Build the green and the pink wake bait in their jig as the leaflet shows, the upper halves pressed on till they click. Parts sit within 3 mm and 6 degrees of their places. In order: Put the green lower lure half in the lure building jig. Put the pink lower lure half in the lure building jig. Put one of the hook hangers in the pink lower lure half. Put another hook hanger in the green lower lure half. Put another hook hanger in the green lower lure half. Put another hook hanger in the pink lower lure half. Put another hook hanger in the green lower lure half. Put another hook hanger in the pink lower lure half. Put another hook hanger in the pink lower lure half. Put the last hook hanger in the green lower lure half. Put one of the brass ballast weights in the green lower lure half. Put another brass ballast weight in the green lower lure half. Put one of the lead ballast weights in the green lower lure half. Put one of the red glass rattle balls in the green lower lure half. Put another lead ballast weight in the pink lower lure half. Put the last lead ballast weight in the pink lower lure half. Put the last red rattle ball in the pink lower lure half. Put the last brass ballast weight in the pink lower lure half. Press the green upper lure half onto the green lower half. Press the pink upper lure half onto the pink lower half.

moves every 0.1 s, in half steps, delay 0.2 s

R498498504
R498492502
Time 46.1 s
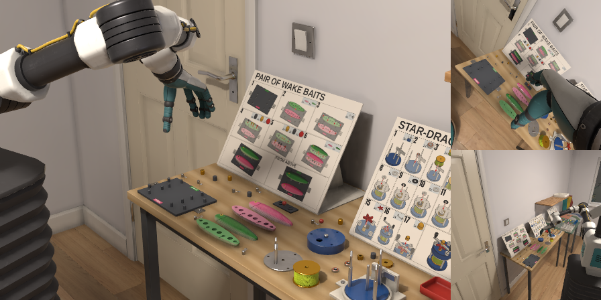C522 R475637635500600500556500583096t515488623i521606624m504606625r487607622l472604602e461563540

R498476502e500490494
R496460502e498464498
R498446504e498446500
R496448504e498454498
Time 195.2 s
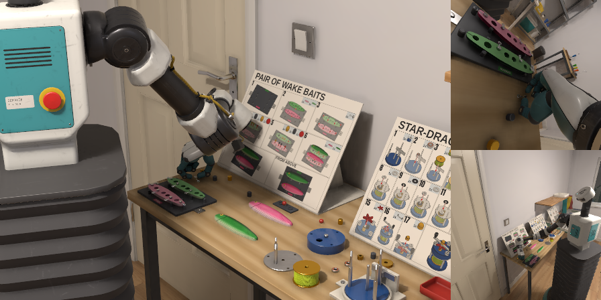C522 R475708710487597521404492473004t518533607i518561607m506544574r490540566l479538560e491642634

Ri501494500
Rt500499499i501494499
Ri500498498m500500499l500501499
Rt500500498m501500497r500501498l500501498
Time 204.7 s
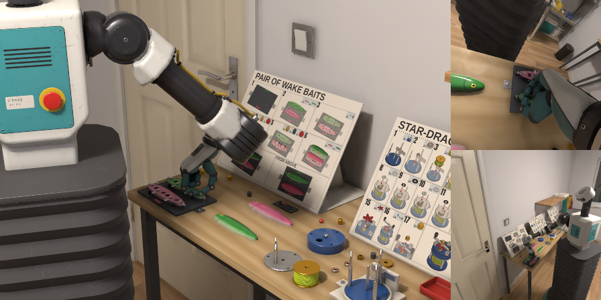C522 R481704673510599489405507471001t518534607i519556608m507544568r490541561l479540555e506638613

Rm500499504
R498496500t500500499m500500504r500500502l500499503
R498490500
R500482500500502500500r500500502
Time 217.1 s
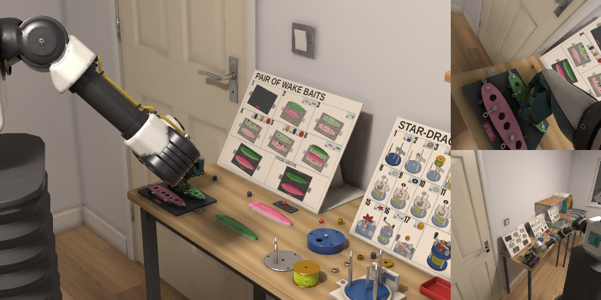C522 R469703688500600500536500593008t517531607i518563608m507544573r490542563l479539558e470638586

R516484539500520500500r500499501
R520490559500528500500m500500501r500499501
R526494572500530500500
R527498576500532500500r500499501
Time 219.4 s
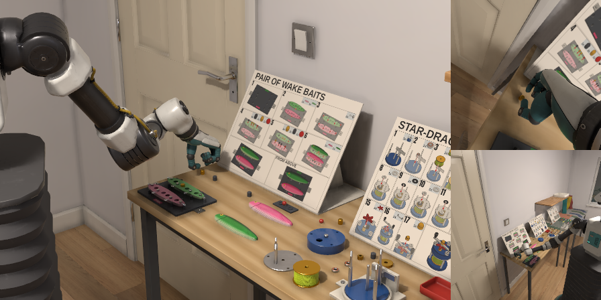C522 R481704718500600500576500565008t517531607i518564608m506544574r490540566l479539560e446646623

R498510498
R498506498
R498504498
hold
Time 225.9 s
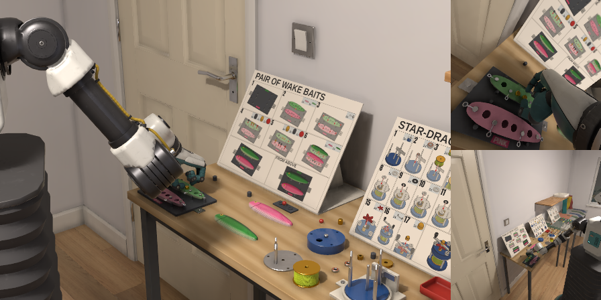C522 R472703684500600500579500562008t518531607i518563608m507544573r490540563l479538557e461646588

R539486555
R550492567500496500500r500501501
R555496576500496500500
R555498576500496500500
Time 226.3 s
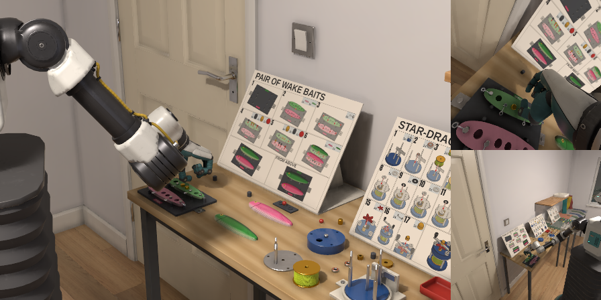C522 R478700691500600500578500563007t518531607i518563608m507543574r490540566l478538559e463644593

R546504565
R529516544500498498500
R513520523
R504510506
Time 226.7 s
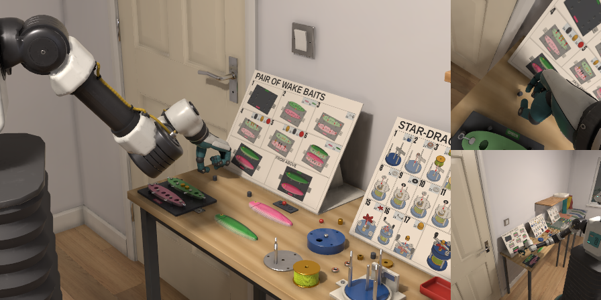C522 R488701705499600500576501565007t518531607i518563608m507543574r490540566l478539560e460644608

hold
hold
hold
hold
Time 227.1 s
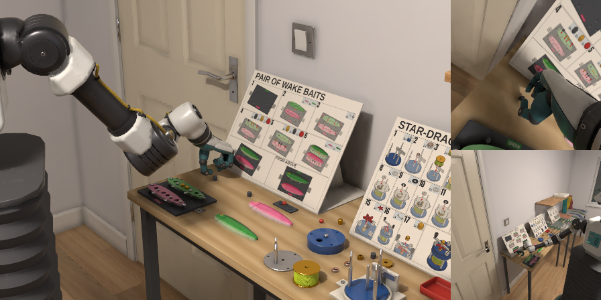C522 R490704708500600499576500565007t518531607i518563608m507543574r490540566l478539560e457645612

R498504500
R498508500
R498510498
R498508498
R498508498
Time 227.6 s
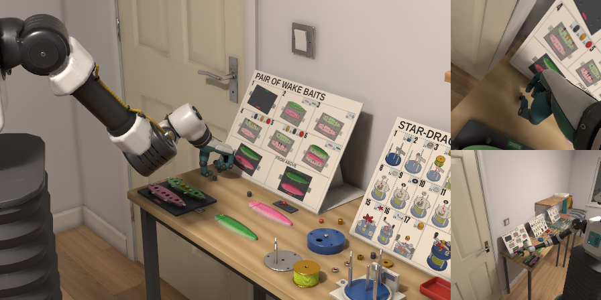C522 R490705708500600500576500565007t518531607i518563608m507543574r490540566l478539560e456645613

R498504500
hold
hold
hold
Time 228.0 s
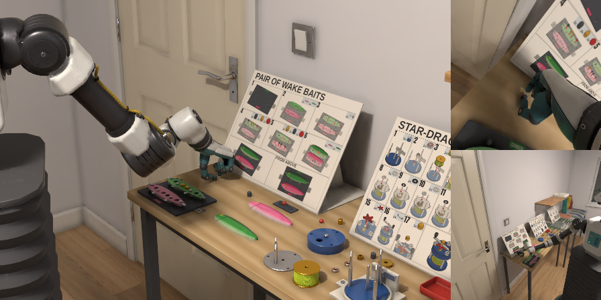C522 R491707708500600500576500565007t518531607i518563608m507543574r490540566l478539560e455645613

hold
hold
hold
R498496498
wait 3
Rt500505500i500495500
hold
Ri501495500
Ri501495500
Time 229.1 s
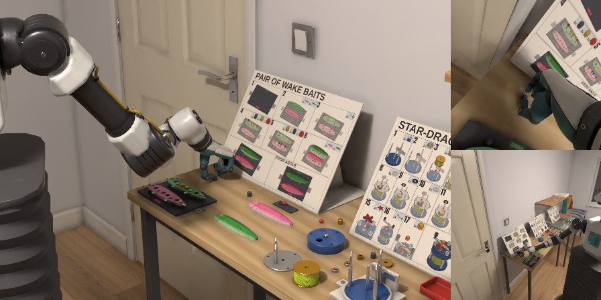C522 R490707708500600500576500565006t518532607i518562608m507543574r490540566l478539560e455646613

Ri501495500
Rt500499499i500498499
Rt500501497i500498497m500500498r500500498l501501498
Rm500500497r500500497
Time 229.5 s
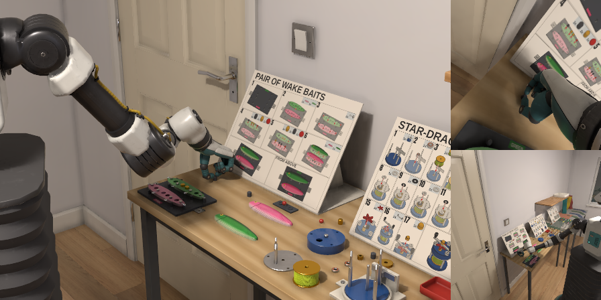C522 R491707708500600500576500565000t517534607i519557609m507543574r490540566l478539560e455645613

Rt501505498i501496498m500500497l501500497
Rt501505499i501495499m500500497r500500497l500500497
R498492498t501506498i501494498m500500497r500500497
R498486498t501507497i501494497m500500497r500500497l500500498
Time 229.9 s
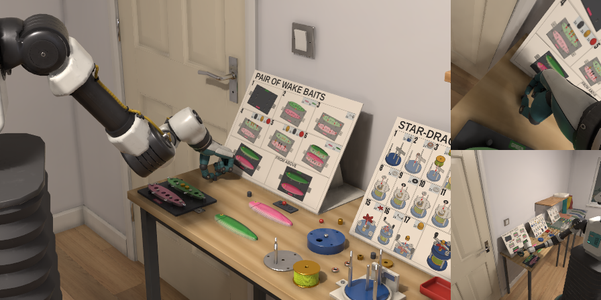C522 R491707708500600500576500565001t518534605i519557607m507543571r490540563l479539557e455645613

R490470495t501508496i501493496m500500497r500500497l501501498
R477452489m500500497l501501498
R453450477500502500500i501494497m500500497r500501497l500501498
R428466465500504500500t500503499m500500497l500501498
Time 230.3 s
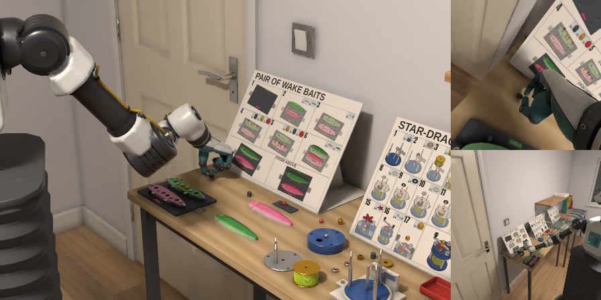C522 R489704707500600500576500565000t518539604i519552606m507543567r490540559l479540554e456645612

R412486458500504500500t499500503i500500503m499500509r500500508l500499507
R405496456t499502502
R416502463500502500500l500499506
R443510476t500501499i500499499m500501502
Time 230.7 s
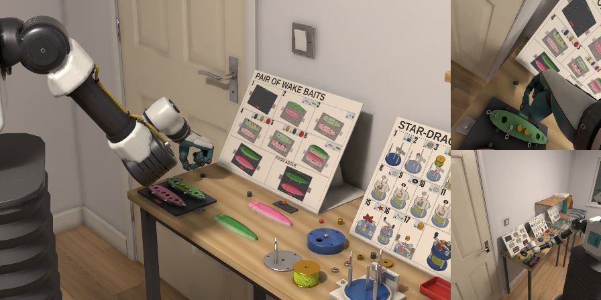C522 R477698701500600500577500563000t518540605i519551606m507543566r491541559l479540554e457647604

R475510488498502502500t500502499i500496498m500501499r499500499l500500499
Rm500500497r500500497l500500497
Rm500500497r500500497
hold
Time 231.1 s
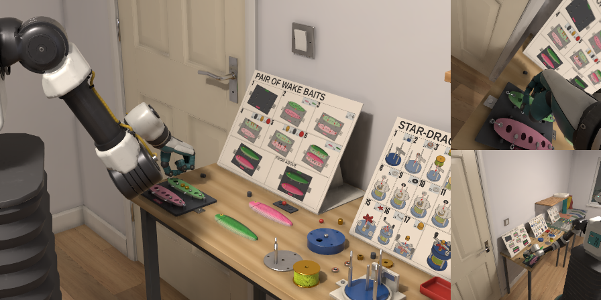C522 R465700695500600500578500562000t517540606i519552608m506543574r490540566l479539559e450652599

R504494504504496502500t500500499i500501499
R509490511506490504500t500495500i499507500m500500502r500500502l500500502
R519490519508484506500t500492500i498511500
R526494528509482509500t501492501i499510500m500500502
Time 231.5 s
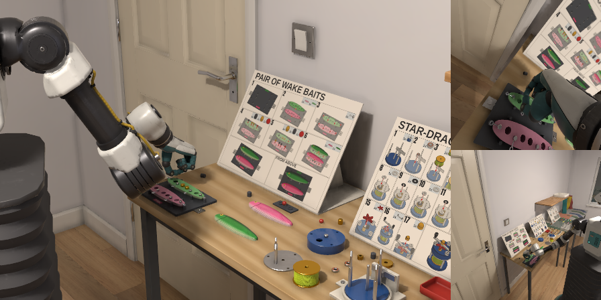C522 R466700696499600501577500563000t517539606i519552608m506544571r490540563l479539557e451652599

R530498530511480511500t500495500m500500502r500500501l500500501
R530498530511480511500
R528498528509480511500
R528498530509482511500
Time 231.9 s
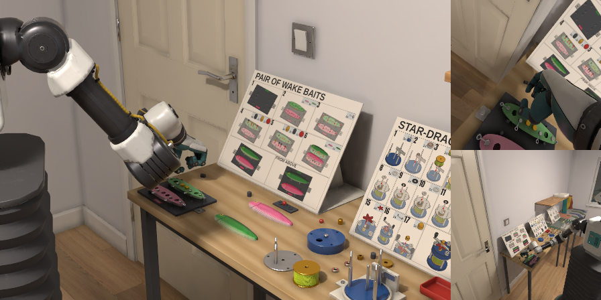C522 R471699702491599507568500573007t518531606i518563608m506543574r490540565l478539559e459646599

R528500530509482513500
R528504530509480513500
R527514524509480513500
R521522519509482513500
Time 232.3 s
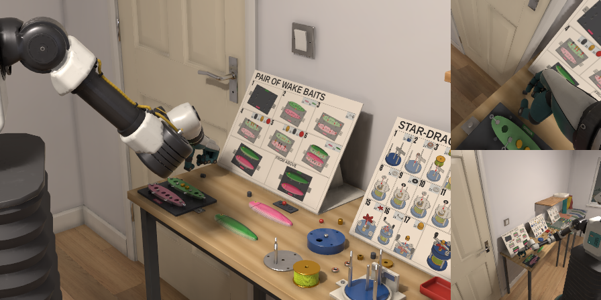C522 R477700709482598512557501582007t517531606i518563608m506543575r490540566l478539559e465641602

R513524511507484510500
R504518506506488506500
R500510500
hold
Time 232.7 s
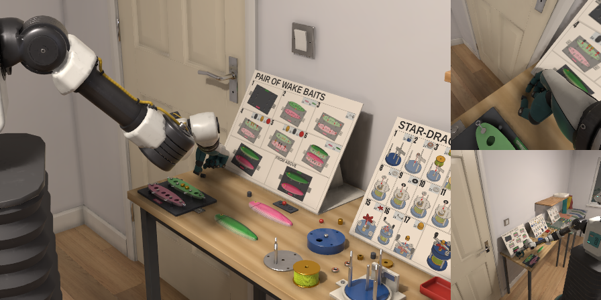C522 R481704712472595514547501588007t517531606i518563608m506543575r490540566l478539559e466639606

R498498498
hold
hold
R498502502
R498508502500498500500
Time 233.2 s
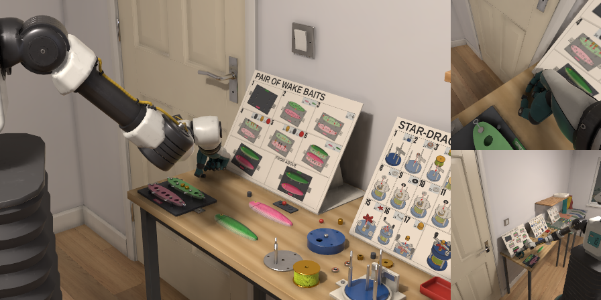C522 R481706712471595514545500590007t517531606i518563608m506543575r490540566l478539559e466639607

R498510502
R498508500
R498506498
R498504498
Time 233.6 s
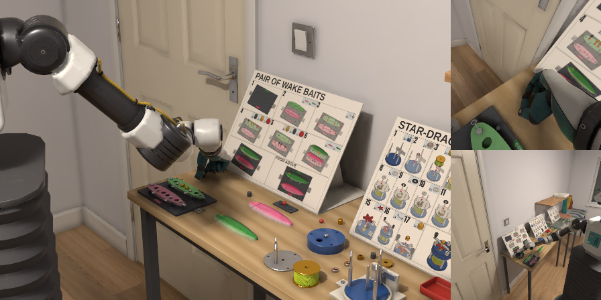C522 R481708713471595514544500590007t517531606i518563608m506543575r490540566l478539559e464640609

hold
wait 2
Rt500505500i500495500
hold
Ri500495500
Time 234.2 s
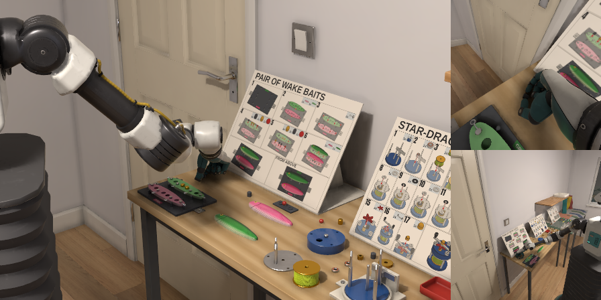C522 R481709713471595514544500590007t517531606i518563608m506543575r490540566l478539559e463641609

Ri500495500
Rt500497500i500499500
Rt501500498i501497498m500500498r500500499l501500499
R498498498t501504497i501496497m500500497r500500497l501500497
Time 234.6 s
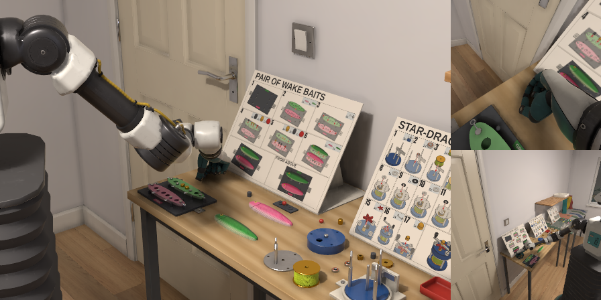C522 R481709713471595514544500590001t517535607i518558608m506543574r490540566l478539559e463641609

Rt501506497i501495497m500500497
Ri501494497m500500497r500500497l501500497
Rt500506498m500500497r500500497l501500498
R498494500t500504499i501495498m500500497l500500498
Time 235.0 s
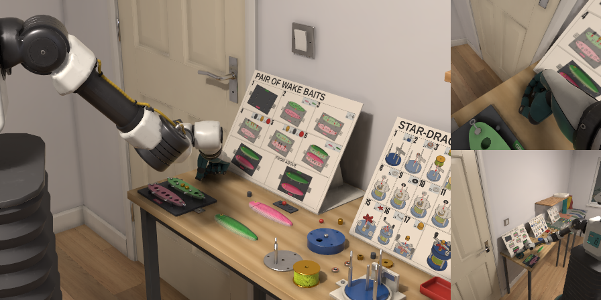C522 R481709713471595514544500590000t518535605i519557607m506543572r490540563l479539557e463641609

R498488500t499502499i500497499m500500497r500500497l500500498
R496486500498500496500m500500497l500501498
R494488500493500486500t500502499r499501499
R492490500488500475500m500501499
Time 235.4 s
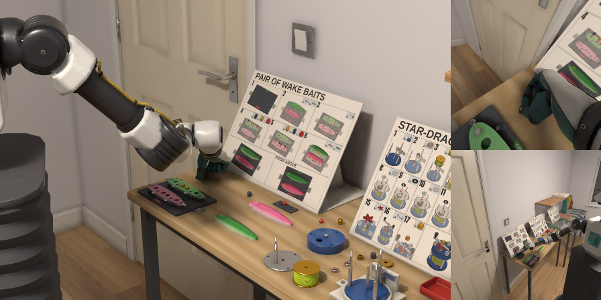C522 R481709713471595514544500590000t518535606i519556608m506544568r491540560l479539554e464640609

R492490501486500469500
R492490501484500465500
R494492502482500465500r500501499
R494494502482500465500t500503499l500501500
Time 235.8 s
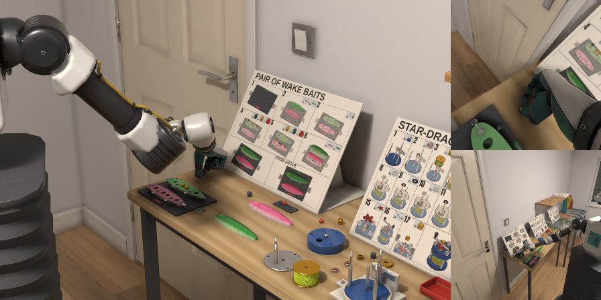C522 R481707713486599507544500590001t518535606i519557608m506544566r490541559l479540553e461643610

R494494500484500465500i501496498m500500499r500501499l500501499
R494494500484500465500t500504498m500500498r500501498
R494496500482500465500i501495497
R496498500482502465500t500505498m500501498r500501498l500500499
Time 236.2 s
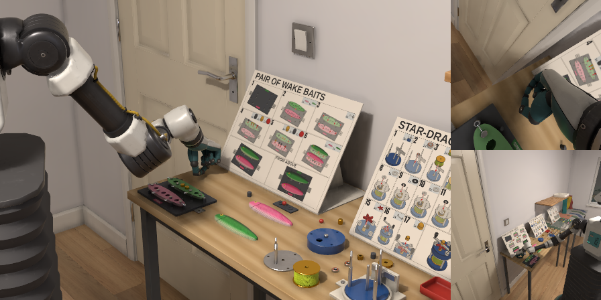C522 R481706713511599495544500590001t518535606i519556608m506544566r490542558l478541553e452647614

R496500500482502463500
R496500498482500465500t500504498
R494500498482498465500t500505498
R496498498484500465500t500504498l500501500
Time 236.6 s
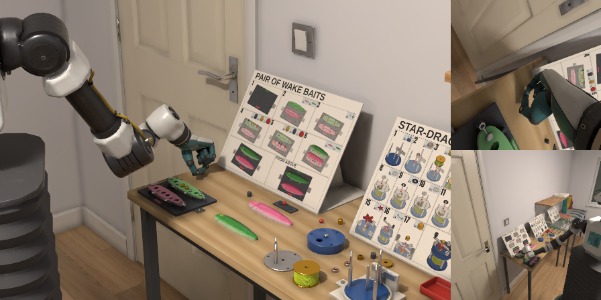C522 R482706712535592482545500589001t518535606i519556608m506545563r490543556l478541551e442649620

R498500498484500465500i501496498
R498502498484500467500t500502499i501497498
R496504498488500473500m500499501r500500501l501499501
R498502498493500482500m500499502r500500502
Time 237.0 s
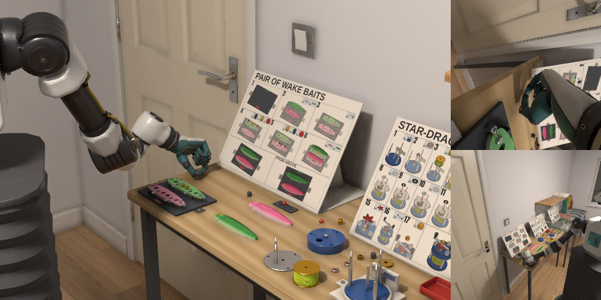C522 R482706712554580473545500589001t518535606i519556608m506545563r490543556l478542551e433650627

Rl501499502
hold
hold
hold
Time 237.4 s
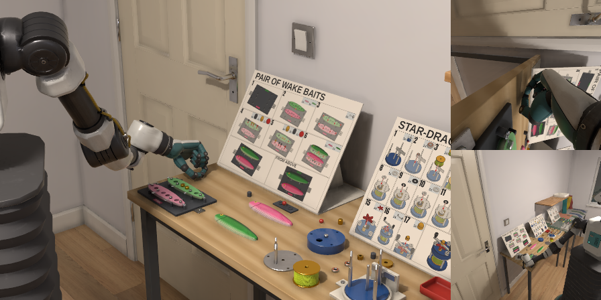C522 R482707712566567467545500590001t518535606i519556608m507544564r490543557l478541552e428648631

hold
R500494496
hold
hold
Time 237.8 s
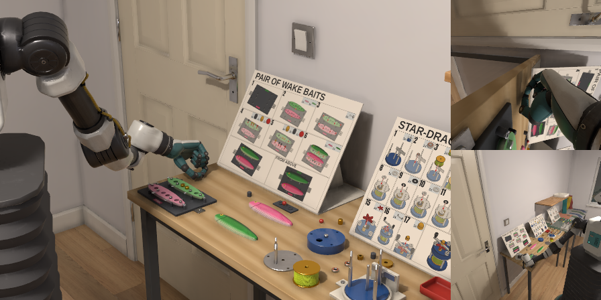C522 R482707712566567467544500590001t518535606i519556608m506544565r490543558l479541553e428648631

hold
R498498498
R498500498
R498500498
hold
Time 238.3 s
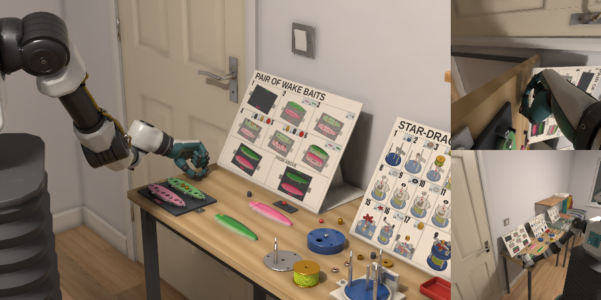C522 R483707712566567467545500590001t518535606i519556608m506544565r490543558l479541553e429648630

R498498498
hold
hold
hold
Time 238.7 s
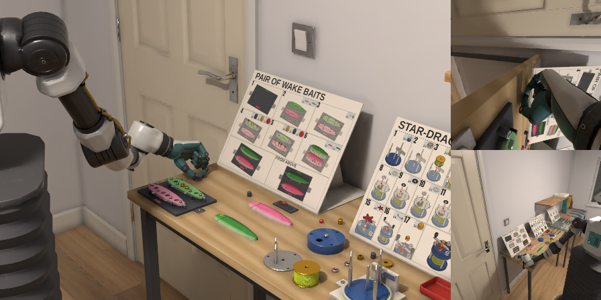C522 R483708712567567467544500590001t518535606i519556607m506544565r490543558l479541553e429648631

hold
Ri500498499m500500501
Rt500501500i500499500
Rt500499500i500501500m500500499
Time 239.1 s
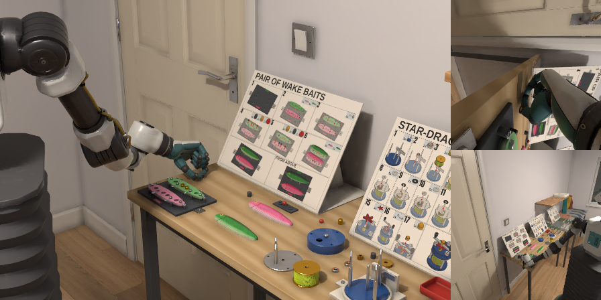C522 R483708712566567467544500590001t518535606i519556607m506544565r490543558l479541553e429648631

Rt500496500i500503500m500500499
Rt500495500i500505500
hold
Rt500499500i499504500m500499504r500498503l500500502
